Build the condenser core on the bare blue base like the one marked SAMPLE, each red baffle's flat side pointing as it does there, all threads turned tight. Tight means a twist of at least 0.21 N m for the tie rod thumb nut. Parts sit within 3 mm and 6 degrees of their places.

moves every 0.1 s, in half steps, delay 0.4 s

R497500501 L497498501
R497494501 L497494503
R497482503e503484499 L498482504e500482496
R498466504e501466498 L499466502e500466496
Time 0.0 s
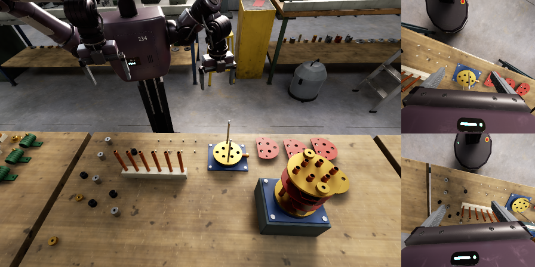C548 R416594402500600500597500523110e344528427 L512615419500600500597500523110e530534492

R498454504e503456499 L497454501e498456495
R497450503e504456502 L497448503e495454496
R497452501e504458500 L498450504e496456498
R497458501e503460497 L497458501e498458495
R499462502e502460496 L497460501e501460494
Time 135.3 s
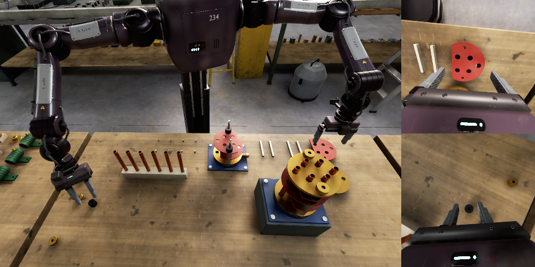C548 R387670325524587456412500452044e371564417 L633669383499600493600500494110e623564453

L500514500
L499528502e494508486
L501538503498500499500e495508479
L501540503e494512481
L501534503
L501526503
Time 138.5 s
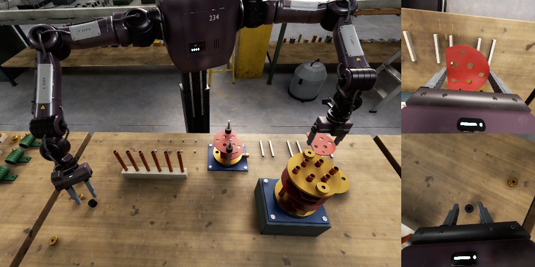C548 R387670325524587456412500452044e371564417 L618661375500600493600500494097e622561448

L414438475e471454456
L408444482e463444454
L403454492e463454458
L401460500e460458459
L397470512e463468463
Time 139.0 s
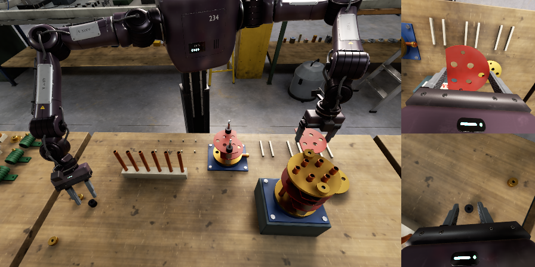C548 R387670325524587456412500452044e371564417 L596642365500600493600500494097e617553438

L397480521e465480464
L397490530e465490464
L397498534
L397502539
L398502540
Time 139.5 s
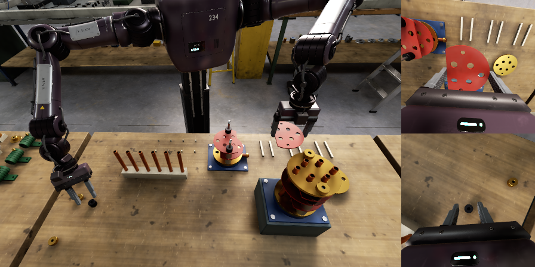C548 R387670325524587456412500452044e371564417 L568630363500600493600500494097e608541428

L406504537
L418506532e451500461
L442516524
L469524516
L491520509
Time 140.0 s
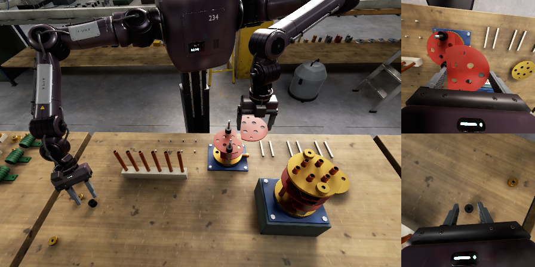C548 R387670325524587456412500452044e371564417 L539630372500600493600500494097e598540417

L501510503
L502504501
L501502503
hold
L501500503
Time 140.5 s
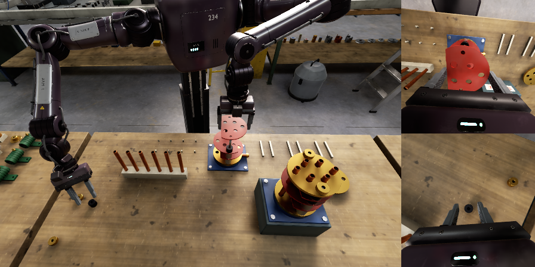C548 R387670325524587456412500452044e371564417 L526634377500600493600500494097e590542411

hold
hold
hold
hold
hold
